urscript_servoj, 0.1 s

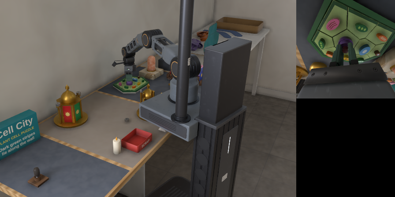R joints 15 72 52 0 56 -59, 646 -160 858, 0 0 -100, 69 -72 0, 16. Torso joints 576. Base. Camera -826 1147 1693, 63 -64 -45, -71 -70 0
servoj([0.2670, 1.2540, 0.9118, -0.0008, 0.9737, -1.0280])
rq_move(211)
set_torso([0.576])
set_base([0.000, 0.000, 0.0000])

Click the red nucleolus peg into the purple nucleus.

servoj([0.2671, 1.2441, 0.9206, -0.0015, 0.9794, -1.0276])
rq_move(255)
set_base([0.000, 0.000, -0.0003])
